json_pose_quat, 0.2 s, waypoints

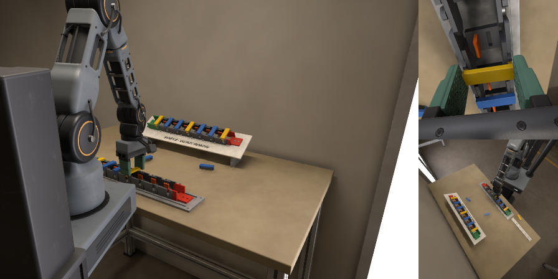R 365 -20 60, -4 1 -100, -93 37 5, 55. Base. Camera -518 -398 489, 94 13 -33, 15 -99 3
{"arm": {"position": [0.365, -0.020, 0.060], "rotation": [0.015, 0.562, -0.827, -0.017], "gripper": 0.055}, "base": [0.000, 0.000, 0.000]}

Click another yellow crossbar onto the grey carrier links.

{"arm": {"position": [0.364, -0.019, 0.054], "rotation": [0.001, 0.562, -0.827, 0.005], "gripper": 0.045}}
